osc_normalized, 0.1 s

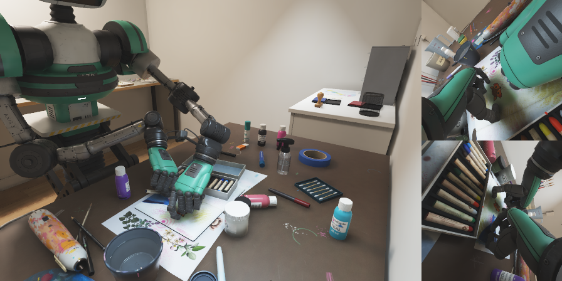R 424 -17 7, -8 -40 -91, 98 -19 0, 0, tips 19 37 106, 19 53 108, 6 45 63, -11 43 56, -22 42 51. L 531 -23 6, 1 -2 -100, 1 100 -2, 36, tips 14 -12 112, 15 -83 114, 6 -44 74, -10 -40 66, -22 -39 60. Base. Camera 863 -397 406, -53 76 -37, 82 57 0

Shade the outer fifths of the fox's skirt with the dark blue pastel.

[-0.028, 0.010, -0.005, 0.000, 0.000, 0.000, 0.99, 0.000, 0.000, 0.000, 0.000, 0.000, 0.000, 0.000, 0.000, 0.000, 0.000, 0.000, 0.000, 0.000, 0.000, 0.000, 0.000, 0.000, 0.000, 0.000, 0.000, 0.000, 0.15, 0.000, 0.000, 0.000, 0.000, 0.000, 0.000, 0.000, 0.000, 0.000, 0.000, 0.000, 0.000, 0.000, 0.000, 0.000, 0.000, 0.000, 0.000]
